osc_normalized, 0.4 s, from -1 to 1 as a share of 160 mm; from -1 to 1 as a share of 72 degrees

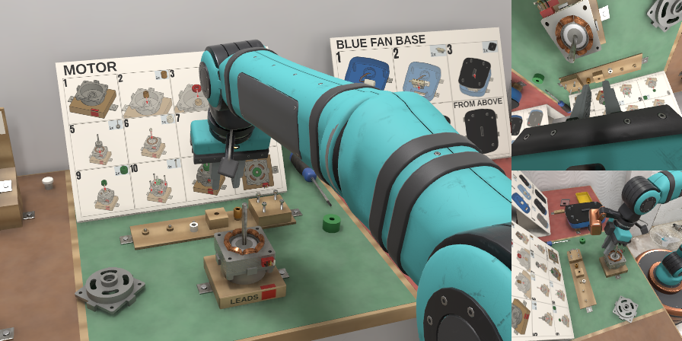R 576 -92 167, 36 -10 -93, 28 96 0, 22. Camera -180 280 655, 76 -43 -49, -48 -88 2

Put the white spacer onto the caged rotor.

[0.361, 0.038, -0.415, 0.000, -0.002, -0.075, 0.61]
